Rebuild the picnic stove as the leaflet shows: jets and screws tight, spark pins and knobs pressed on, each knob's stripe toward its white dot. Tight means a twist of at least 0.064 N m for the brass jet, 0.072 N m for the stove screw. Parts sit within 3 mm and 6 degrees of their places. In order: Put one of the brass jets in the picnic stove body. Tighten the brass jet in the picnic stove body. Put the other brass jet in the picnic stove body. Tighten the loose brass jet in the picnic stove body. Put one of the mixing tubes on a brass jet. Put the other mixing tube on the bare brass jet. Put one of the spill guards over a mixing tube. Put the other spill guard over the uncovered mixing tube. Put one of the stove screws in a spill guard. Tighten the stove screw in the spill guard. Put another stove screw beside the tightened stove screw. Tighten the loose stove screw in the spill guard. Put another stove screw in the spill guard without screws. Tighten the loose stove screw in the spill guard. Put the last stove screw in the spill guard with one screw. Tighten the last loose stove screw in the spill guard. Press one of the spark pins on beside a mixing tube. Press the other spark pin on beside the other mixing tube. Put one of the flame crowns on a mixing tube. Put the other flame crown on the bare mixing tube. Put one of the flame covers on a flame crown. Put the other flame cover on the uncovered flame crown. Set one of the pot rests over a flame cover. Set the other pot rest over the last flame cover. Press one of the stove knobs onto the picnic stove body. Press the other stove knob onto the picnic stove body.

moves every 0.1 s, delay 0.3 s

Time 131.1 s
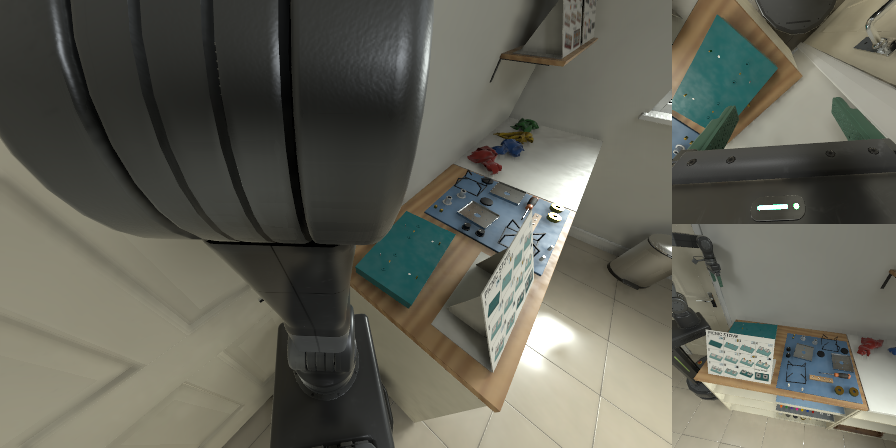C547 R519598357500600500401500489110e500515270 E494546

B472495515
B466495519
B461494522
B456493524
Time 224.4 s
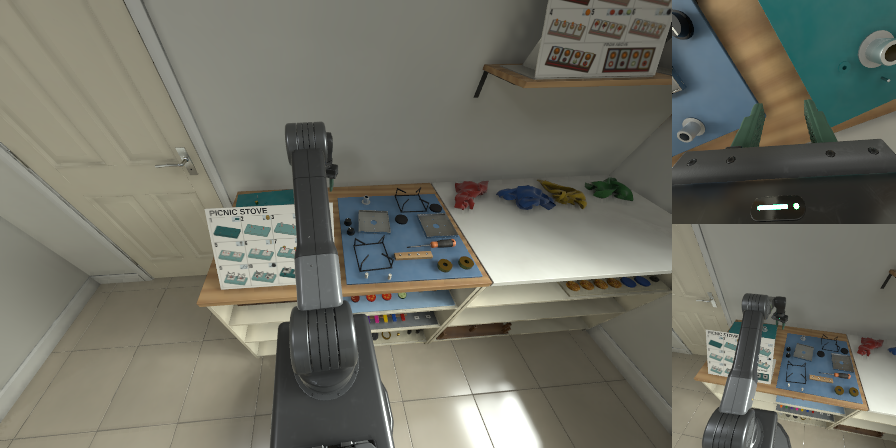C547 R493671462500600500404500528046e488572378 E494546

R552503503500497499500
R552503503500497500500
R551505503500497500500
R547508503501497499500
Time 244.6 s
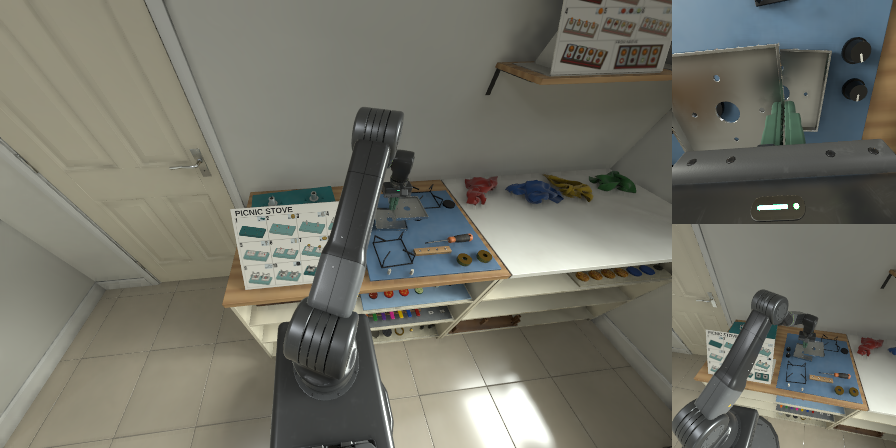C547 R565674432500600499401500490002e527560368 E494546

R444495513
R445495513500499500500
R445494512500498500500
R445494512
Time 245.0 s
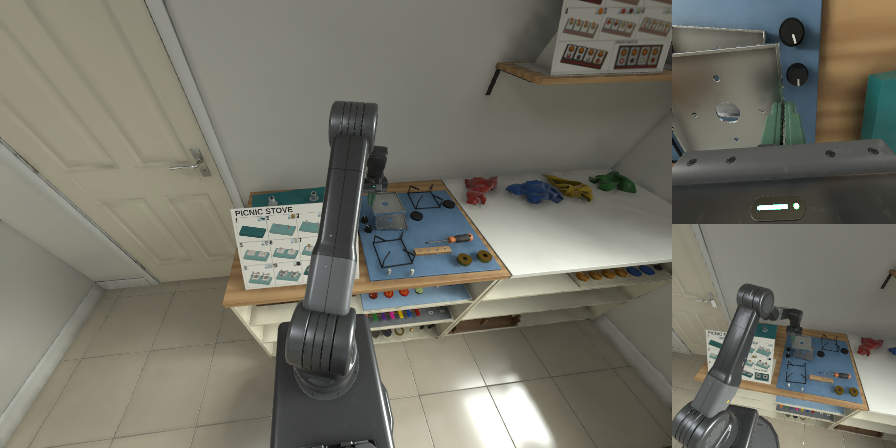C547 R541672438500600500401500487002e514558369 E494546

R445495513
R445495513501498500500
R445495513
R445495512500498500500
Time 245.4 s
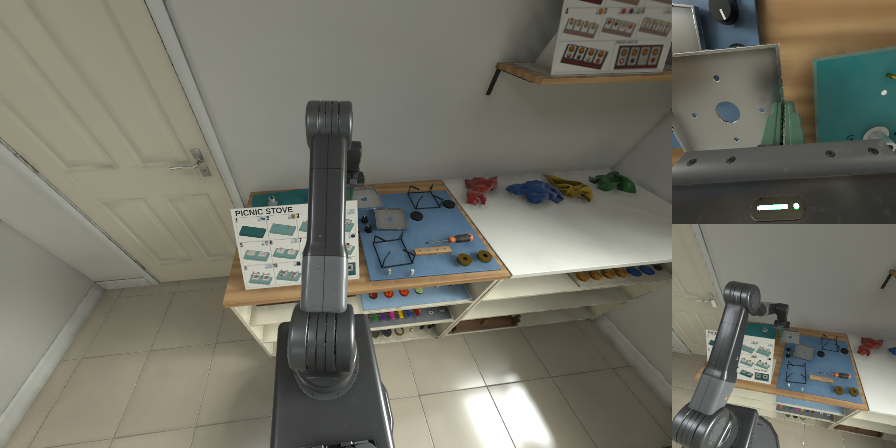C547 R518670444500600499401500485002e501558370 E494546

R445495513
R446495513500499500500
R446495513501498500500
R448497512
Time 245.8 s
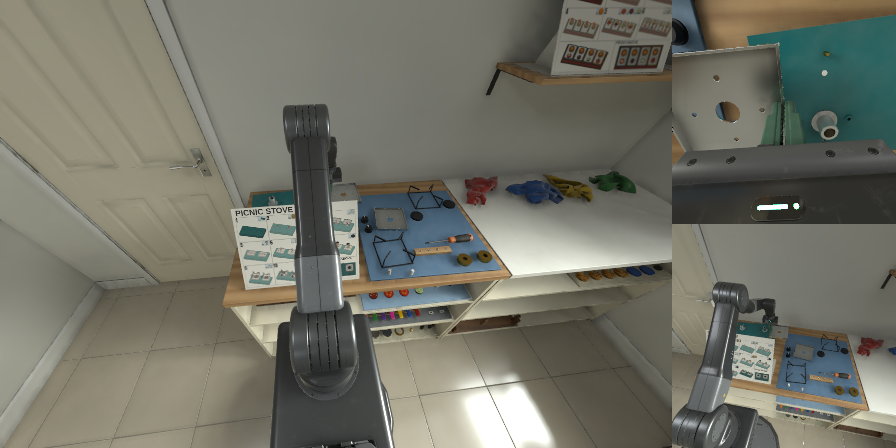C547 R494669449500600499401499483002e489561371 E494546

R453501510
R468507507500499500500
R484511504
R495508501
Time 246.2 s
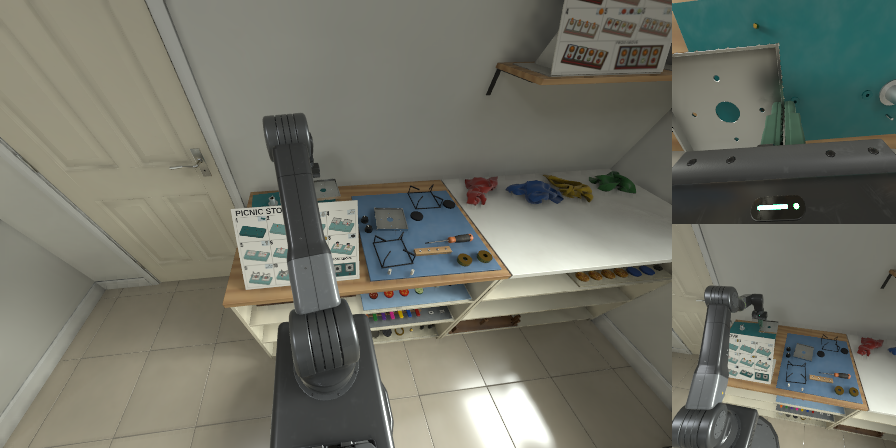C547 R471668455500600499402500481002e477566373 E494546

hold
hold
hold
hold
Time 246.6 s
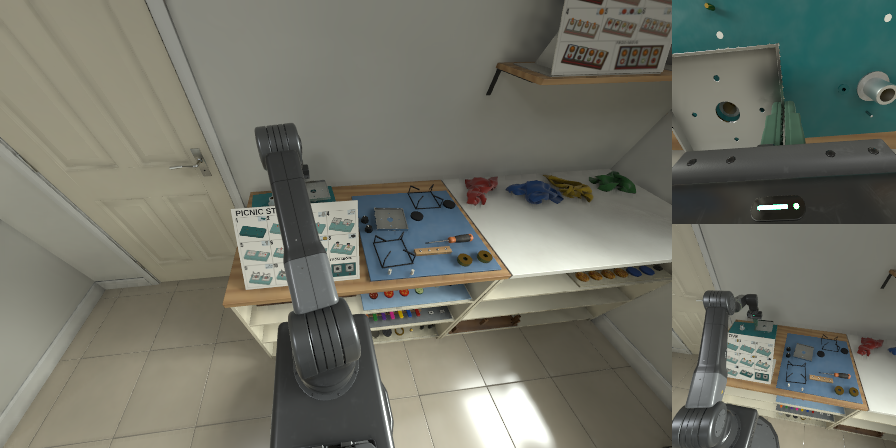C547 R462672457499600499402499480002e472572375 E494546

R501499499
R502499499
R503499499
hold
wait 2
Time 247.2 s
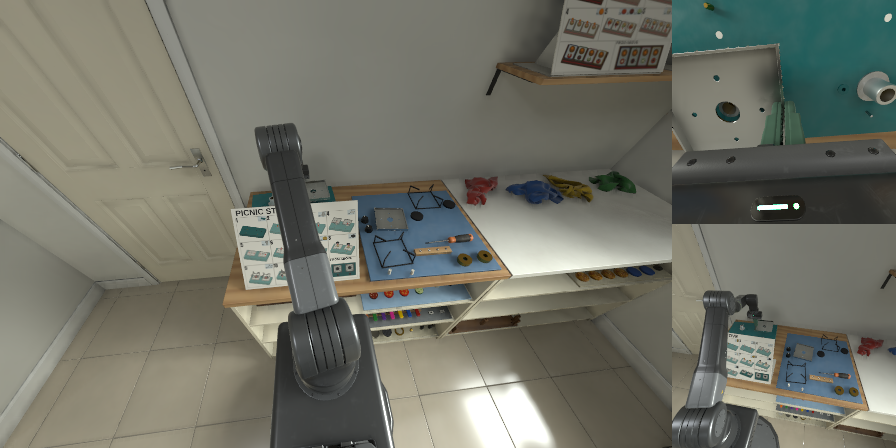C547 R462672457499600499402499480002e472572375 E494546

R501500499
R501502499501500498500
R500503499
R499503499500500498500
R501504500
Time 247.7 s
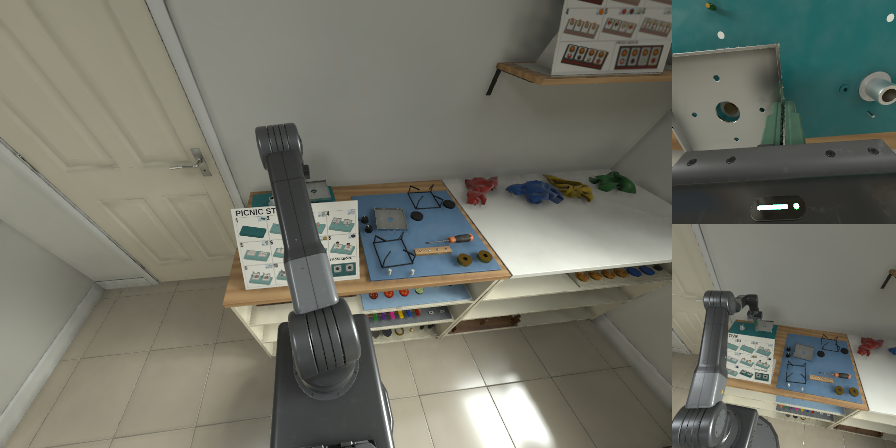C547 R462672458499600499402499480002e472572375 E494546

R501504500
R501504499
R501503499
R501504499
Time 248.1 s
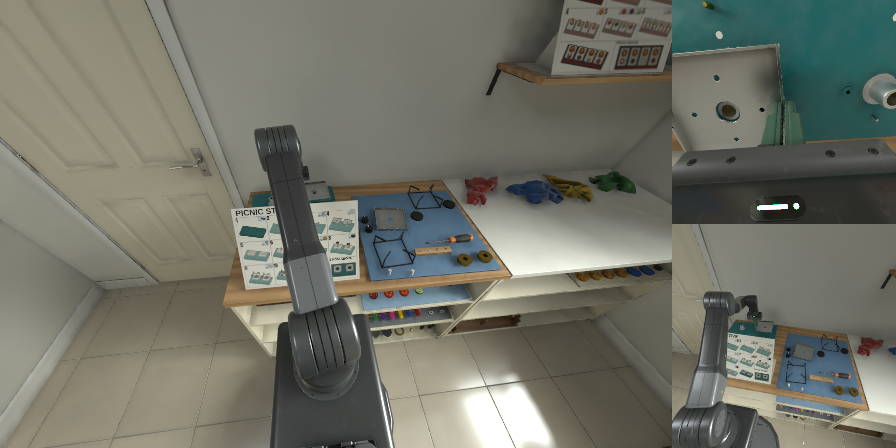C547 R462674458502600499402501480002e471574375 E494546

R501504500
R501504499
R501503499
R501504499
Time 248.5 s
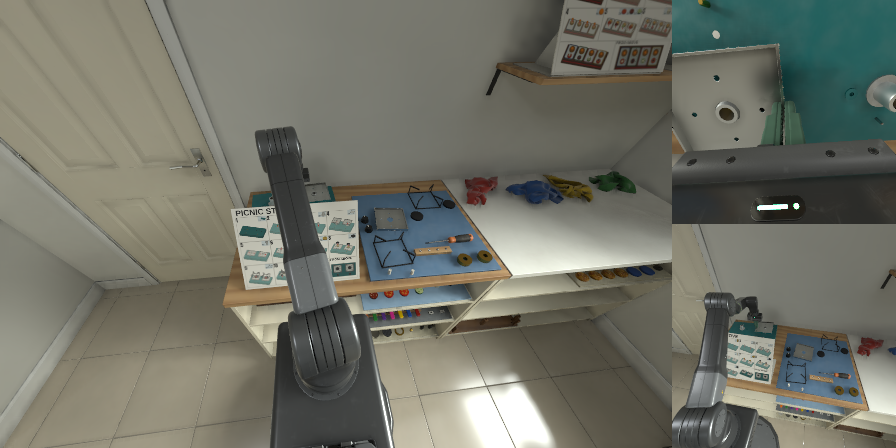C547 R462676458502600500402501480002e471575376 E494546

R501504499
R500504499
R500503499
R500504499
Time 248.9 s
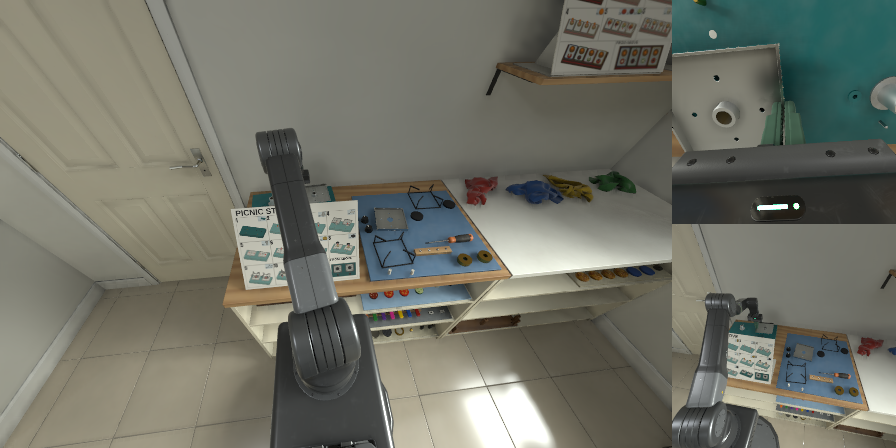C547 R462679458502600500402501480002e471576376 E494546

R501504499
R501503499
hold
hold
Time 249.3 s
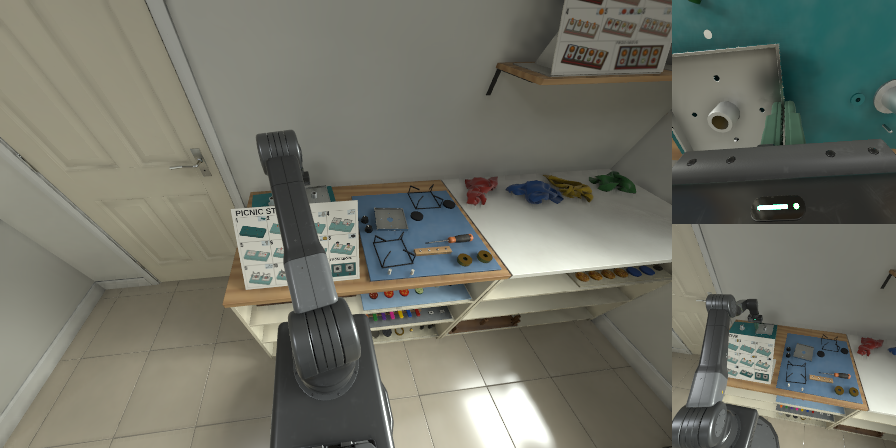C547 R462681458502600499402501480002e470577377 E494546

hold
R501499499500500500515
R501499499500500500512
hold
hold
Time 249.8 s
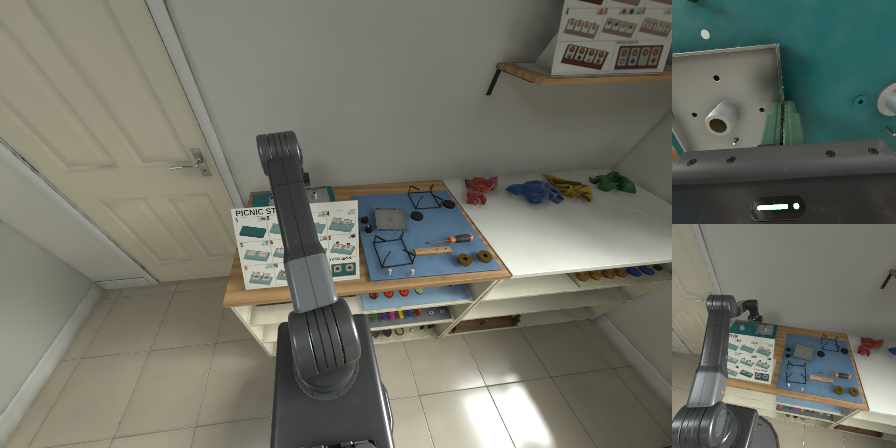C547 R462682458502600500402501480002e470578377 E494546

R500499499
R500493499
R501485499
R504475499
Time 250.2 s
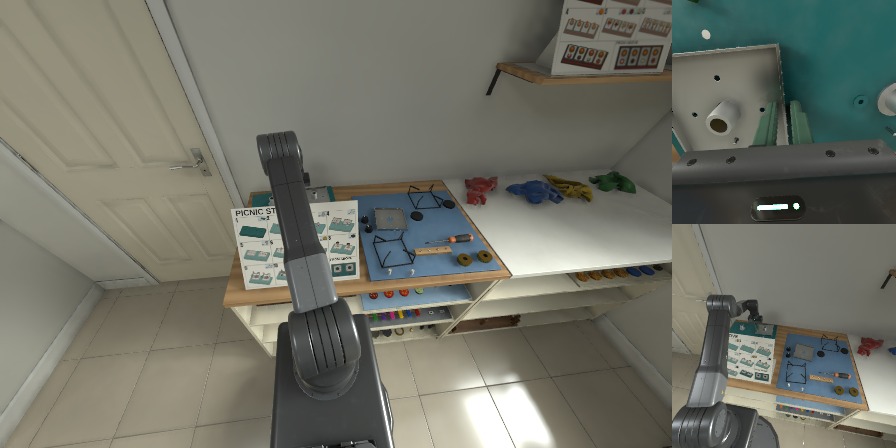C547 R463682458502600500402501480014e470578377 E494546

R509469497500501500504
R524475494
R542486491500502500500
R552496489500503501500
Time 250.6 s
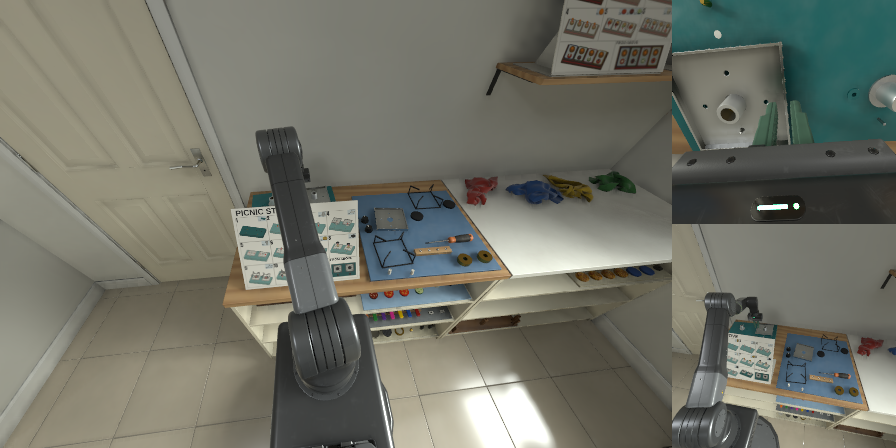C547 R463676458502600500402502480014e471575376 E494546

R554500489500503501500
R553502489500502500500
R553502489500503499500
R553502488500503500500
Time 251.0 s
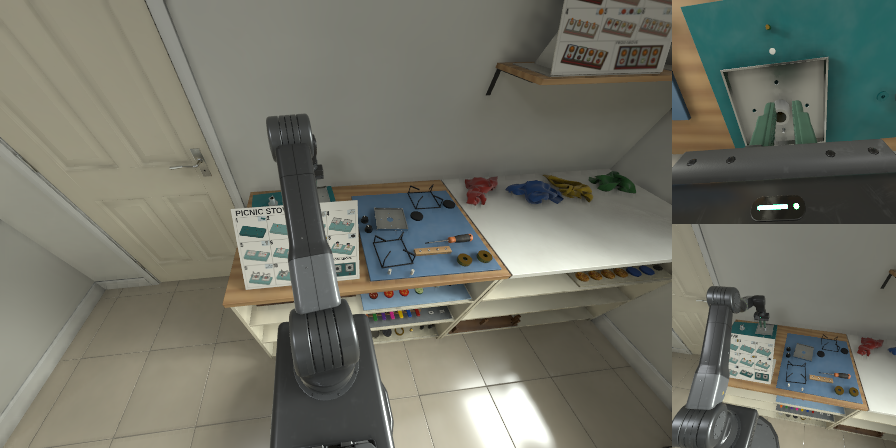C547 R478670455501600500401501483018e480566373 E494546

R553503488500503500500
R553502488
R553502489500502500500
R553502489501503500500
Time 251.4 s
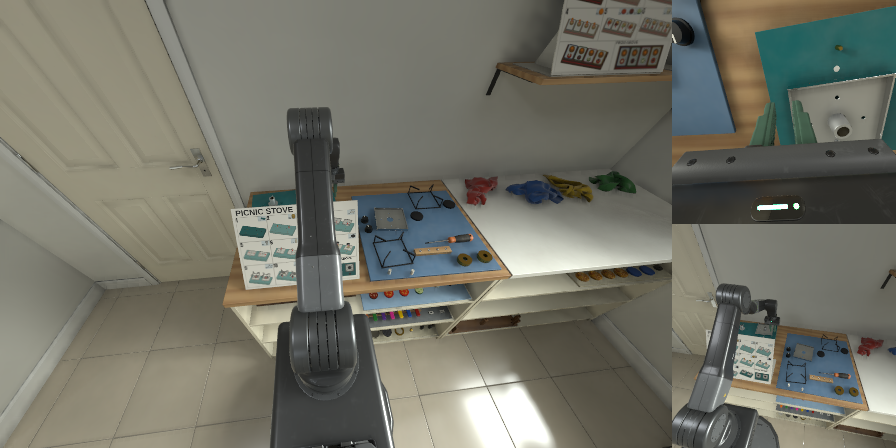C547 R501671450501600500401501487018e492562373 E494546

R553503489500503500500
R552502488500503499500
R552503489500503499500
R552502489500503500500
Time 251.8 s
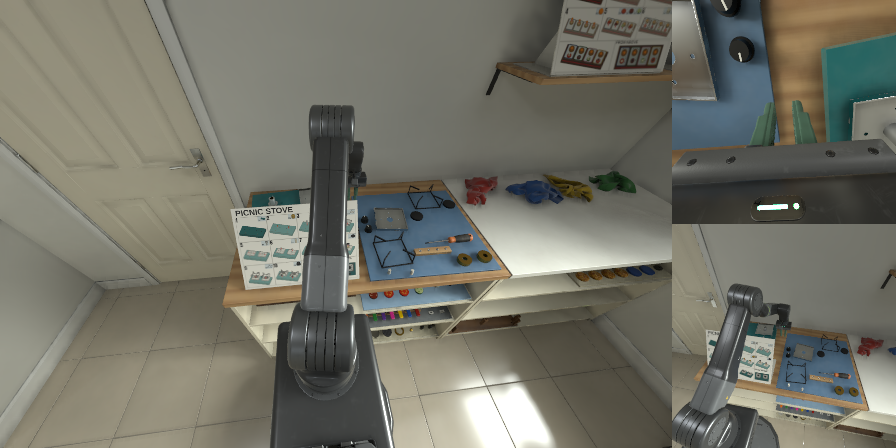C547 R523672446500600500400500491018e504560372 E494546

R553502489500503500500
R553502488501503500500
R552502488
R552502489500502500500
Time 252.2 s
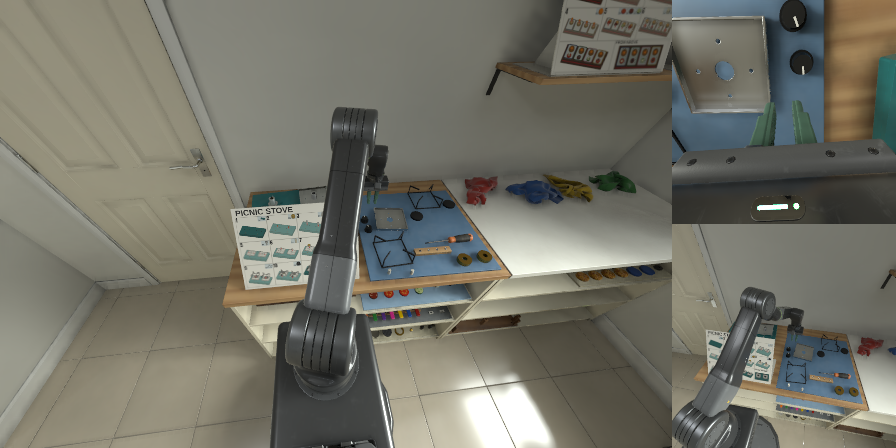C547 R549674441500600500400500496018e516562372 E494546

R552504489500503499500
R547510490500503499500
R539517491500502500500
R525520494500501500500
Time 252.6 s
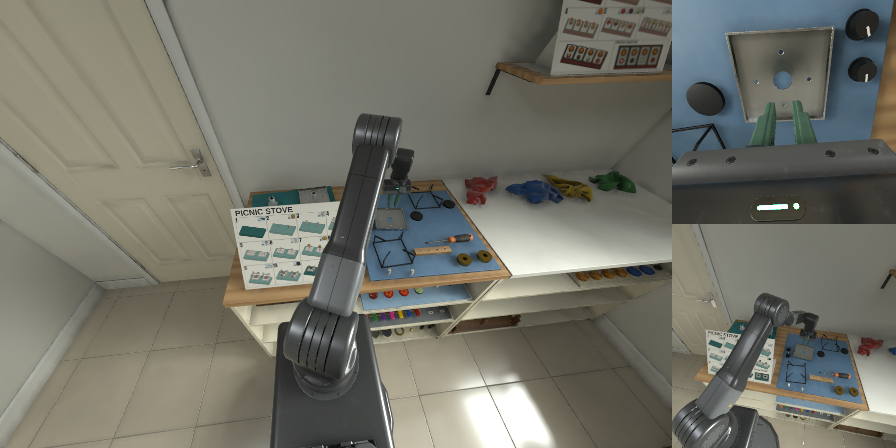C547 R572675437500600500400500499018e529565370 E494546

R511519496
R502511498
hold
hold
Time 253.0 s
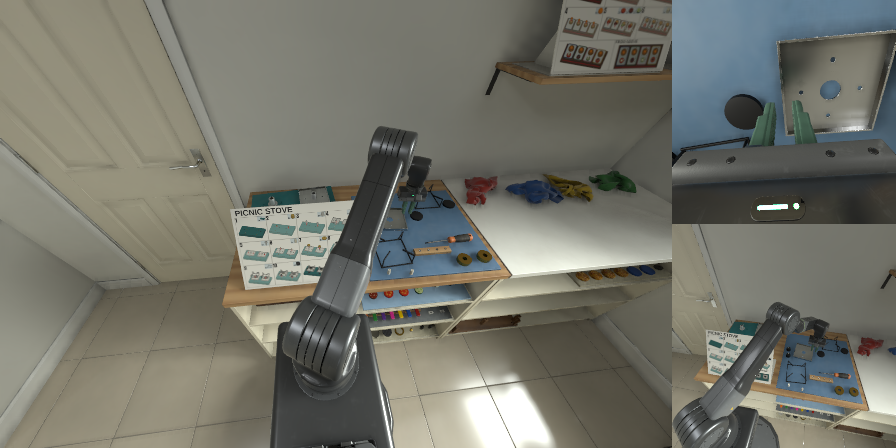C547 R585682434499600500400499502018e539573371 E494546

hold
R499499500
R499502500
R498509500500501500500
R497516500
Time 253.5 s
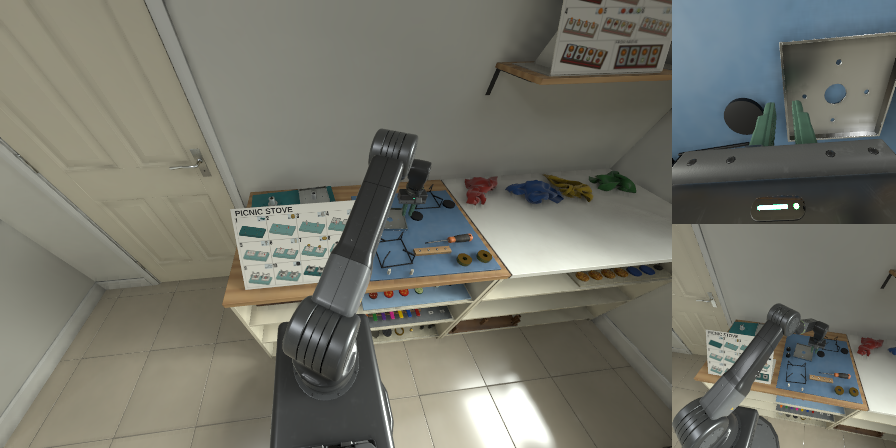C547 R586685434500600500400500502018e540574372 E494546

R498518499
R499513499
R499506499
R499501499
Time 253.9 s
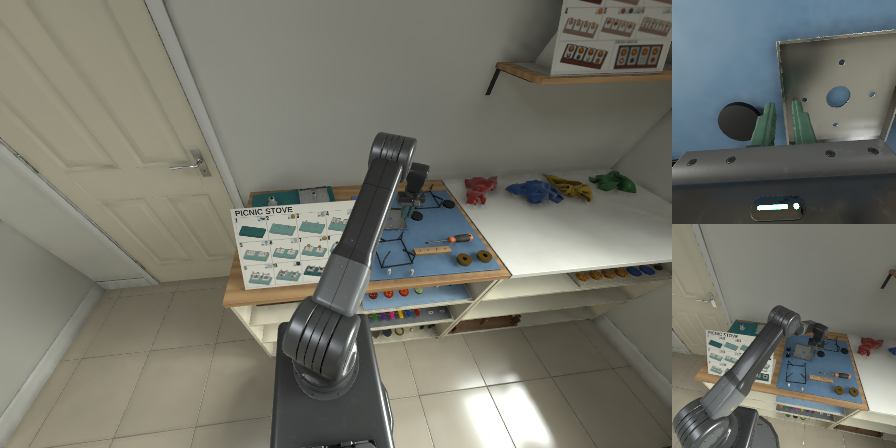C547 R586690434500600500400500503018e540577373 E494546

hold
R499499499500500500481
hold
hold
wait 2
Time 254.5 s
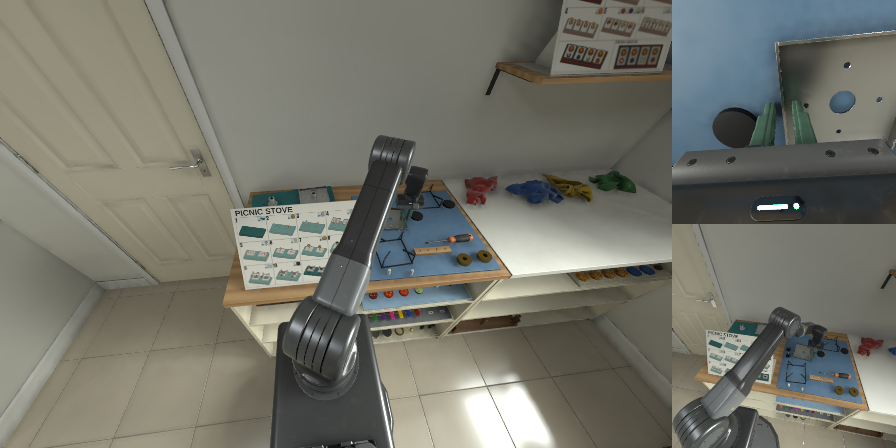C547 R586693434500600500400500503018e541579374 E494546

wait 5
R498498499
hold
hold
hold
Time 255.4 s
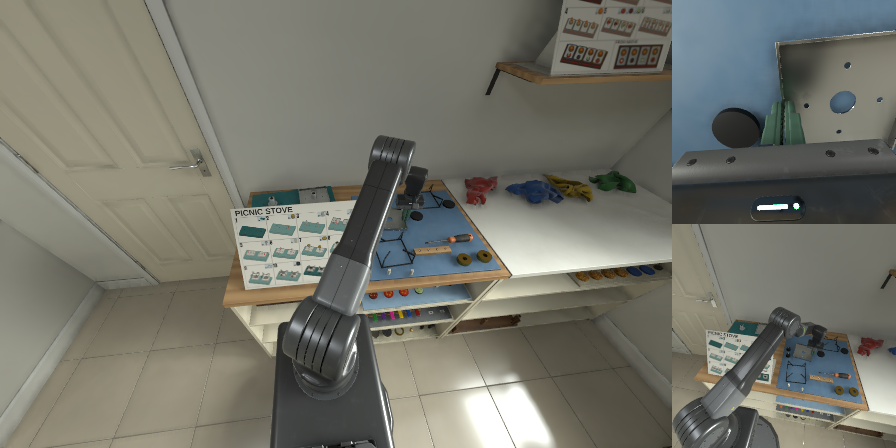C547 R586693434500600500400500502002e541579374 E494546

R499489499
R498479499
R492467501
R485461504
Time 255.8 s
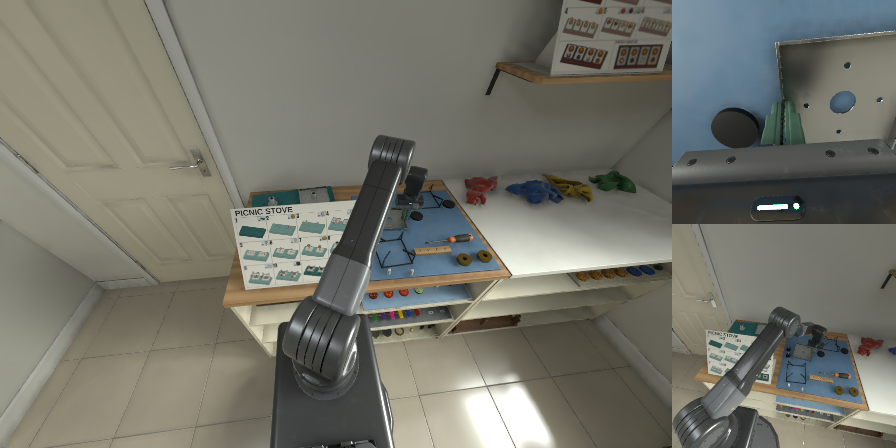C547 R585693434500600500400500502002e540579374 E494546

R470466509500499500500
R457478513500498500500
R449486516500497500500
R449488517
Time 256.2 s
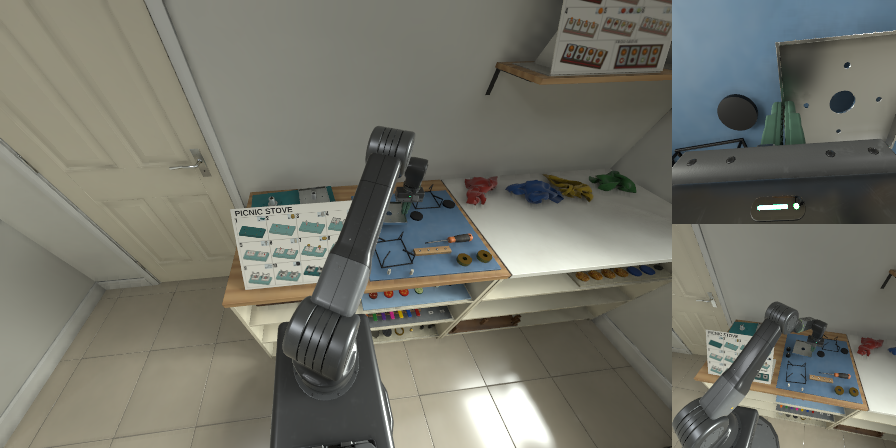C547 R582681435500600500400500502002e537571371 E494546

R449490516500498501500
R448490516500497501500
R448490516500497501500
R448490516500498501500
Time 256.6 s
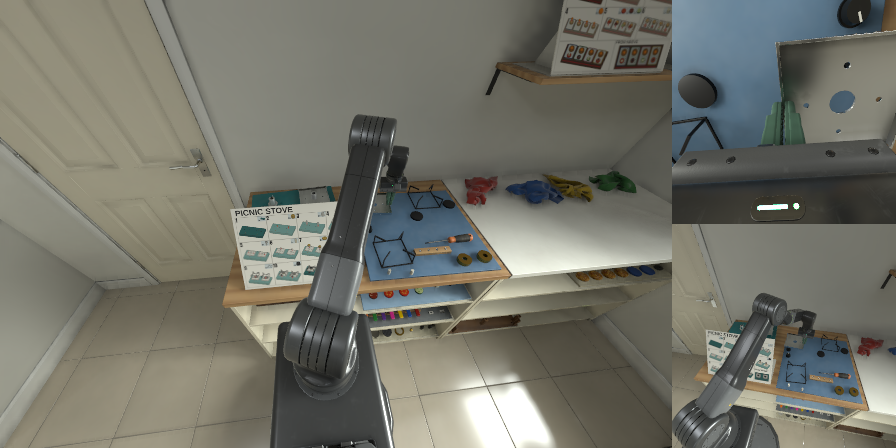C547 R563674442501600500400501499002e525566372 E494546

R448491515500498500500
R447492513500497500500
R447493511
R447493509500498501500
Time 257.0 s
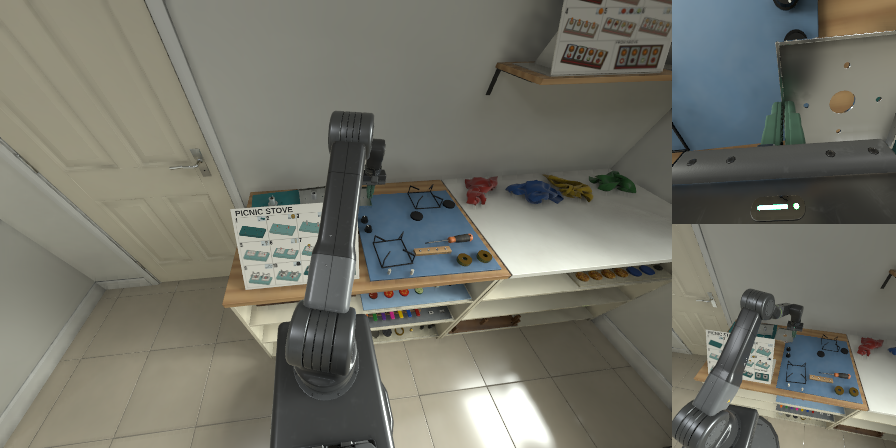C547 R541670449501600500400501496002e513564374 E494546

R446494507500497501500
R445496505500497501500
R445497504501497501500
R446497502
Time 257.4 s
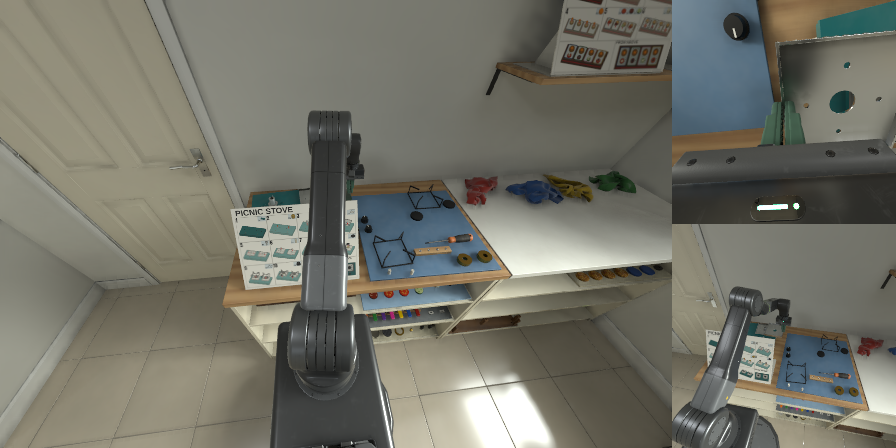C547 R522668454501600500400501493002e501564375 E494546

R446497500500498501500
R446498499500497501500
R445499498500497500500
R445499498500497500500
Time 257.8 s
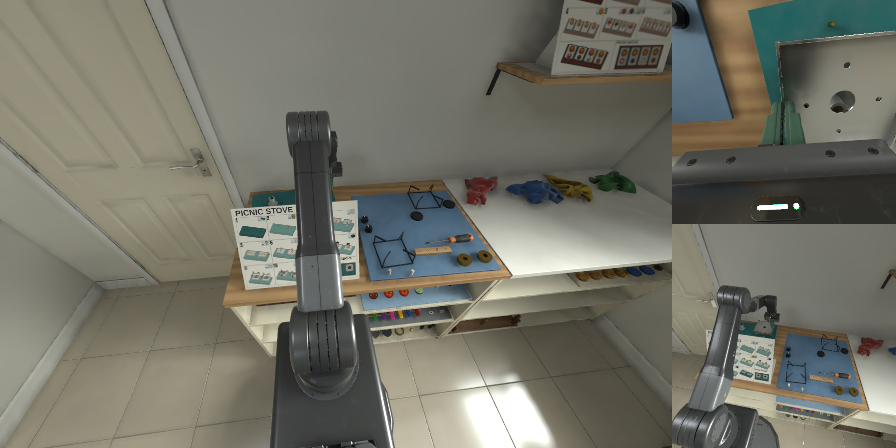C547 R496667456501600500401501489002e489564374 E494546

R446499498
R447500498500498501500
R450502498500497501500
R455505498
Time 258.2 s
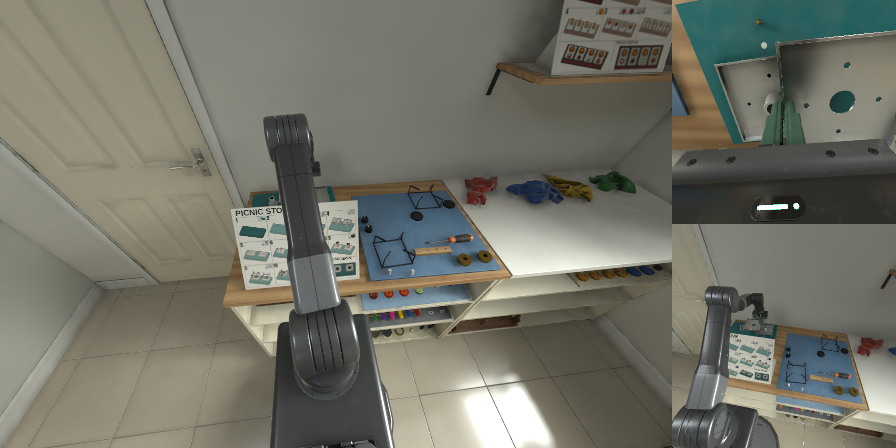C547 R475667456501600500401501485002e477566373 E494546

R470510499500499501500
R485512499
R496507499
hold
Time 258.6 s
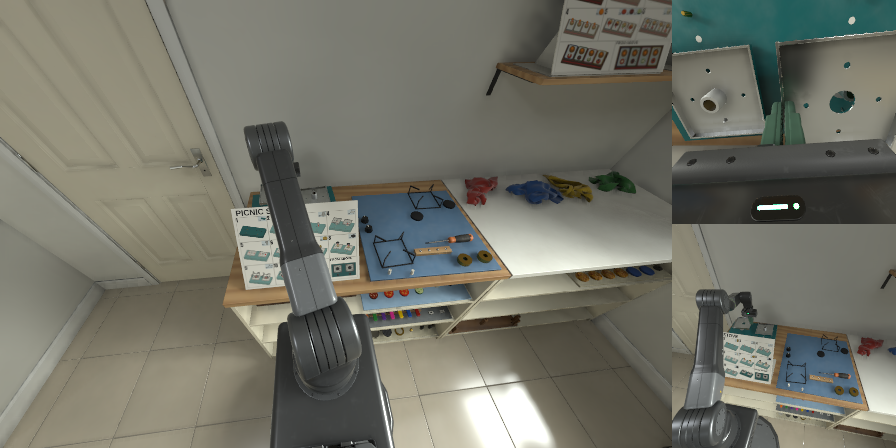C547 R453668456501600500402501481002e466571372 E494546

hold
hold
R501499499
hold
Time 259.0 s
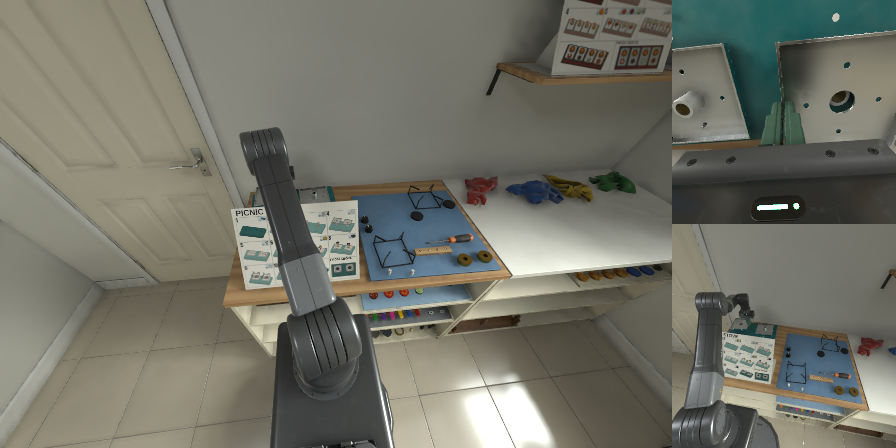C547 R447672455501600500402501481002e463574373 E494546

R501499499
R502499499
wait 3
R501499498500499502500
R501501498500499503500
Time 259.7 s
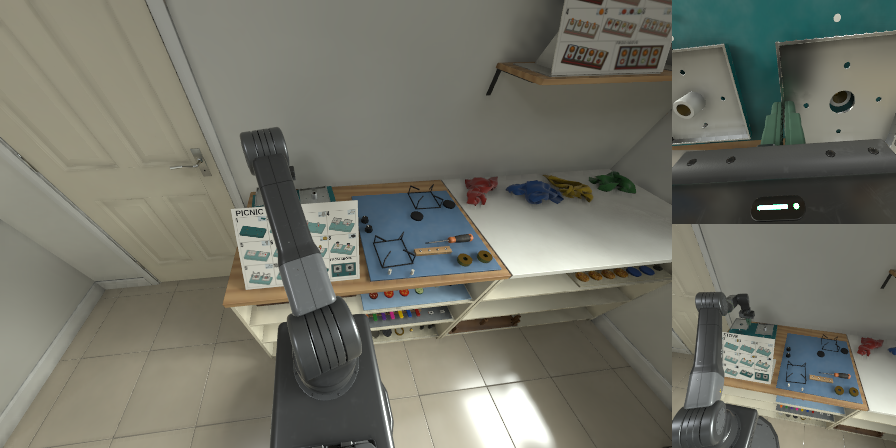C547 R447672455501600500402501481002e463574373 E494546

R501503498
R500504497499500502500
R500504498
R501503499
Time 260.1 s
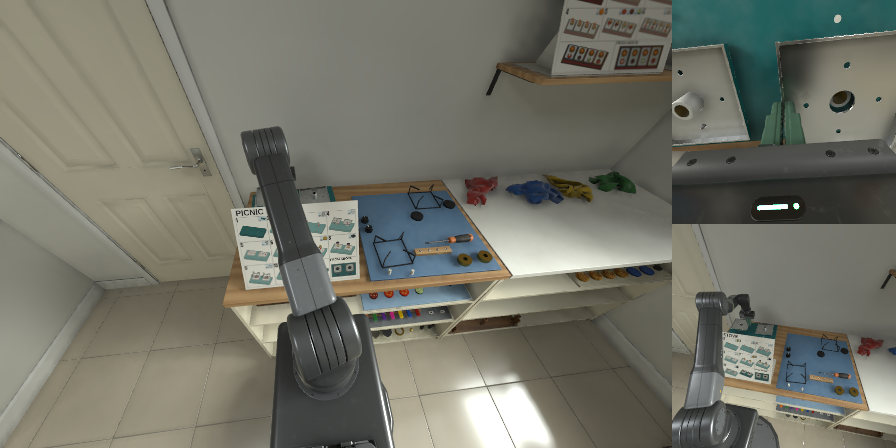C547 R447673455499600500402499480002e464573373 E494546

R501504499
R501504499
R500504499
R500504499
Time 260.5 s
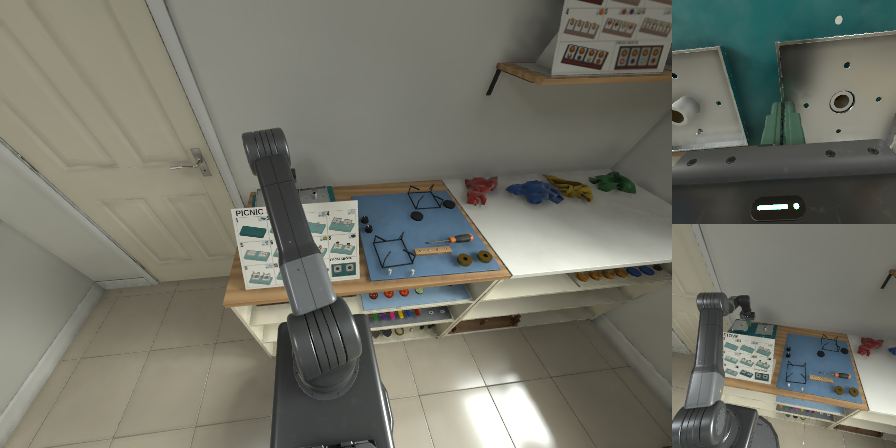C547 R447675455498600499402498480002e464575373 E494546

R500504498
R501504498
R501504499
R501504499
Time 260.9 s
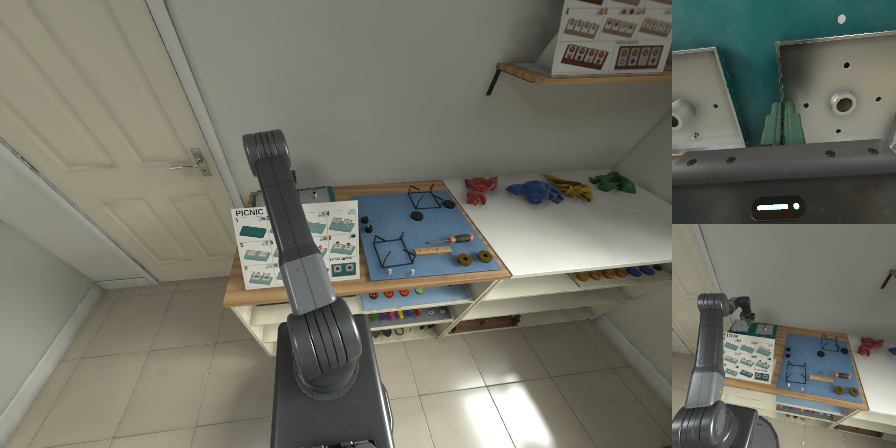C547 R447677455498600499402498480002e464576374 E494546

R501503499
R500503499
R500503500
R500504500
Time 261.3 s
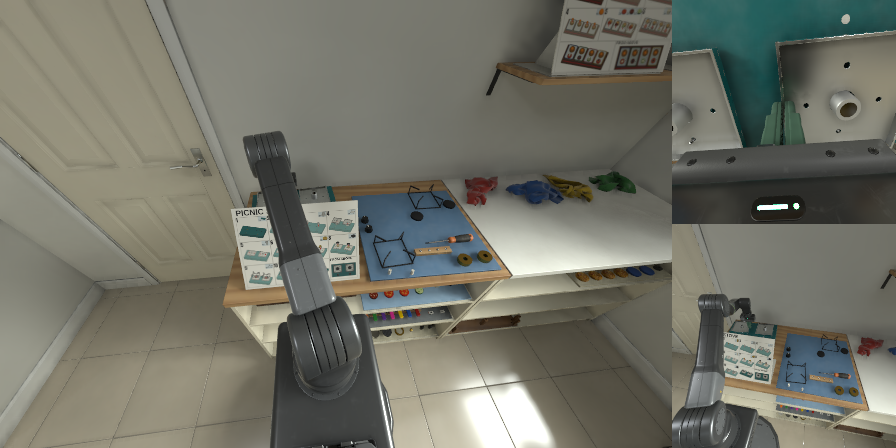C547 R447680455498600499402498480002e464577374 E494546

R501503499
hold
hold
R501498498
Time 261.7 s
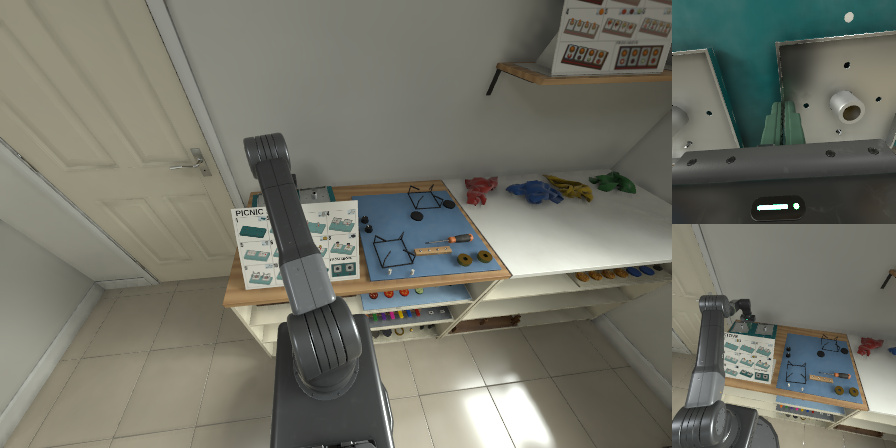C547 R447682455498600499402498480002e463578375 E494546

hold
hold
R501498499500500500514
R501498499501500500512
hold
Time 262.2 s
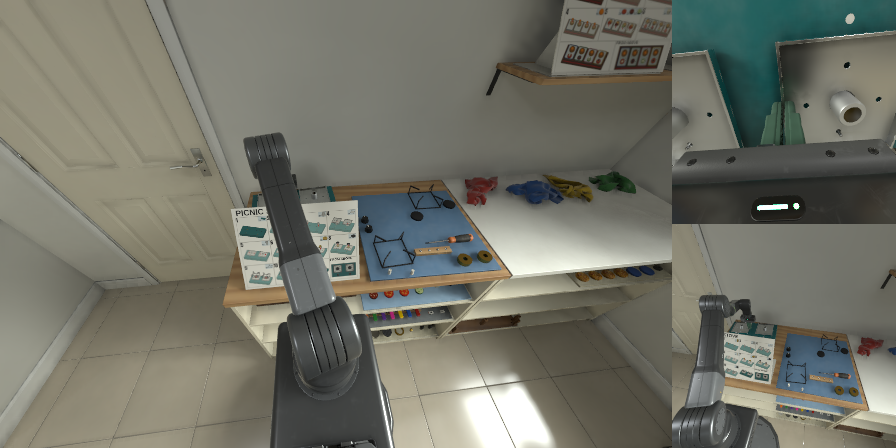C547 R447682455498600499402498480002e463578375 E494546

R500498499
hold
hold
R501498499
R501491499
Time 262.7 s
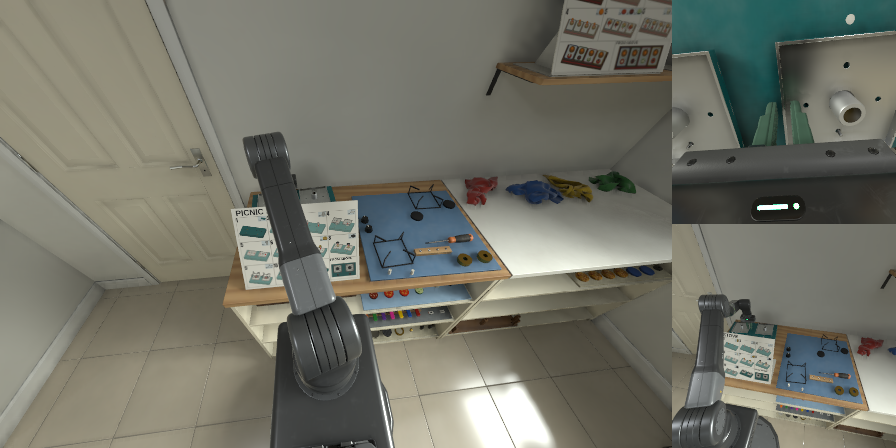C547 R447682455498600500402498480014e463578375 E494546

R502483499
R507473498
R516468495500499500505
R533475491
R548488488499499500500
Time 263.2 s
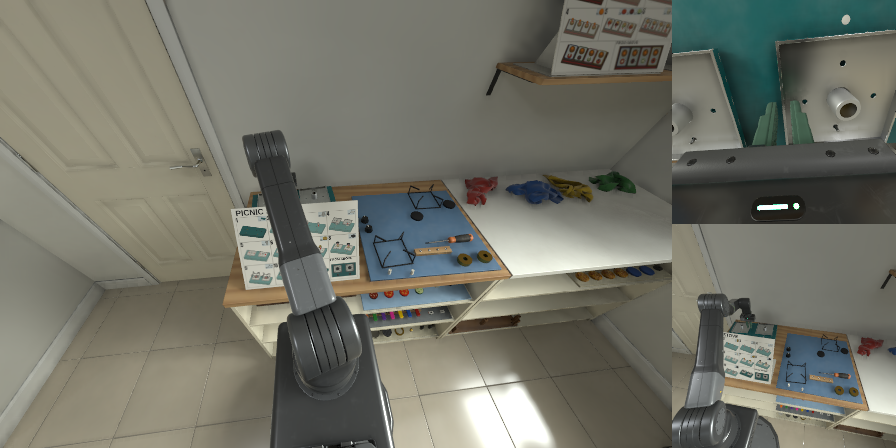C547 R447678455498600500402498480014e464576374 E494546

R556496487499499500500
R556499486500498499500
R556499486
R555499486500498499500
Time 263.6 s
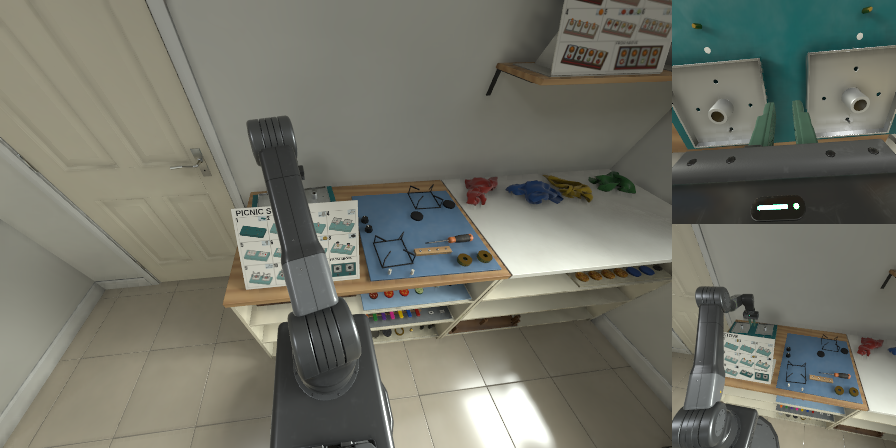C547 R460669452498600500402498479019e471566371 E494546

R556500486
R555500486500499500500
R555499486500498500500
R555499486500498499500
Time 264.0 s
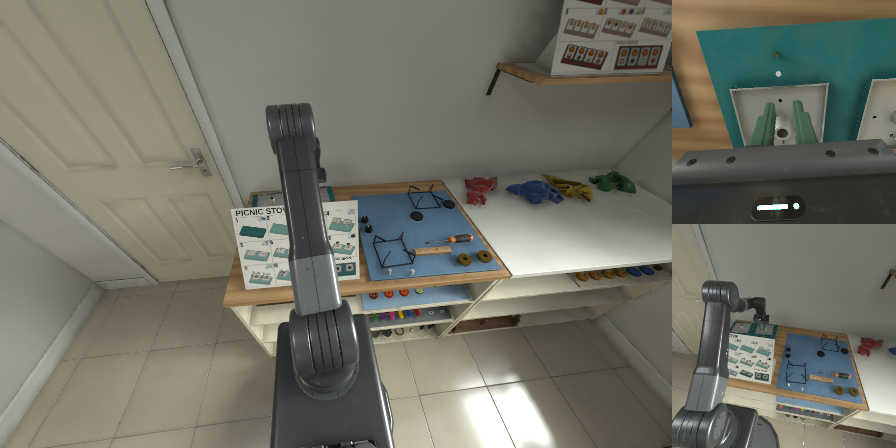C547 R483669446498600500403498476019e483558369 E494546

R555500485500499499500
R555500484500499499500
R554500483500498499500
R553501481
